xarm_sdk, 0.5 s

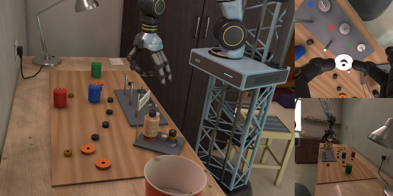R 503 -7 185, 0 1 -100, -49 87 0, 33, tips 0 -30 158, 30 101 174, 0 27 160, -30 100 173. Camera 1171 1009 623, -52 -75 -41, -85 52 11
arm.set_servo_cartesian([502.6, -6.6, 185.0, 179.8, 0.3, -150.4])
arm.set_gripper_position(186)
arm.move_thumb(0.0, -29.8, 157.8)
arm.move_index(30.3, 100.5, 173.7)
arm.move_middle(0.0, 26.9, 160.0)
arm.move_ring(-30.3, 100.4, 173.4)

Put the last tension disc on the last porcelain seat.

arm.set_servo_cartesian([478.3, 67.2, 114.0, 179.3, 0.3, -150.3])
arm.set_gripper_position(102)
arm.move_thumb(0.0, -26.8, 156.7)
arm.move_index(30.3, 100.2, 173.9)
arm.move_middle(0.0, 22.7, 158.5)
arm.move_ring(-30.3, 100.0, 173.6)
